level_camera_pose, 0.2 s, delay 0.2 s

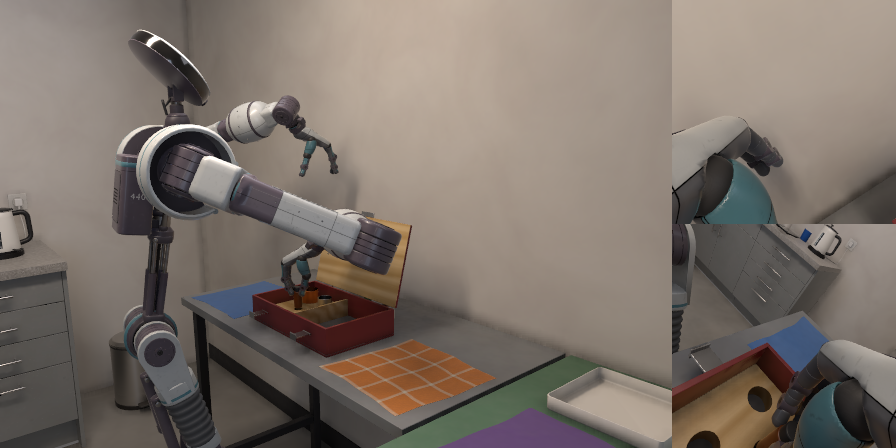R -143 551 1803, 0 100 2, -84 -1 54, 16, tips 22 39 153, 31 74 154, 6 76 155. L -69 186 2107, 0 100 0, -81 0 -58, 119, tips 22 14 152, 30 -130 154, 6 -130 154. Base. Camera 1493, 0 18 98, 100 3 0
R464638701500600502416499554016t500500500i500500500m500500500 L483547777500600500419500442119t500500500i500500500m500500500 B500500500

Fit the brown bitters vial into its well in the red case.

R464639701500600502416499554001t501516495i499491497m501492497 L483546777
